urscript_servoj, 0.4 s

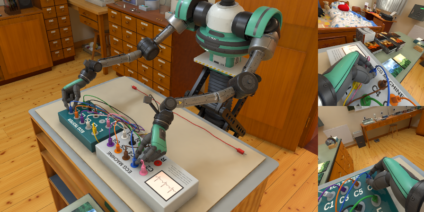R joints 49 19 -13 53 32 -39 50, 756 -271 907, 46 58 -68, 78 -62 -1, 3, tips 16 34 124, 16 57 126, 7 45 63, -10 43 56, -22 42 51. L joints 59 15 -48 54 -3 -56 125, 768 185 917, 68 -30 -67, -39 -92 2, 0, tips 15 -36 124, 16 -58 125, 7 -44 66, -10 -41 58, -21 -41 52. Torso joints 286. Camera 1235 738 1613, -60 -58 -55, -70 71 2
servoj([0.8560, 0.3233, -0.2262, 0.9218, 0.5572, -0.6766, 0.8703]) # right
rq_move(248) # right
set_thumb([0.016, 0.034, 0.124]) # right
set_index([0.016, 0.057, 0.126]) # right
set_middle([0.007, 0.045, 0.063]) # right
set_ring([-0.010, 0.043, 0.056]) # right
set_little([-0.022, 0.042, 0.051]) # right
servoj([1.0283, 0.2559, -0.8328, 0.9394, -0.0603, -0.9749, 2.1769]) # left
rq_move(254) # left
set_thumb([0.015, -0.036, 0.124]) # left
set_index([0.016, -0.058, 0.125]) # left
set_middle([0.007, -0.044, 0.066]) # left
set_ring([-0.010, -0.041, 0.058]) # left
set_little([-0.021, -0.041, 0.052]) # left
set_torso([0.286])

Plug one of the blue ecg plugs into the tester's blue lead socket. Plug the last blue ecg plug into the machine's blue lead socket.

servoj([0.8477, 0.3615, -0.2485, 0.9985, 0.5630, -0.7287, 0.9196]) # right
rq_move(227) # right
set_thumb([0.016, 0.027, 0.123]) # right
set_index([0.015, 0.065, 0.125]) # right
set_middle([0.007, 0.045, 0.065]) # right
set_little([-0.021, 0.041, 0.051]) # right
servoj([1.0230, 0.3004, -0.8168, 1.0418, -0.0183, -1.0400, 2.1278]) # left
rq_move(211) # left
set_thumb([0.015, -0.025, 0.125]) # left
set_index([0.015, -0.070, 0.126]) # left
set_middle([0.006, -0.043, 0.074]) # left
set_ring([-0.010, -0.040, 0.065]) # left
set_little([-0.020, -0.039, 0.059]) # left
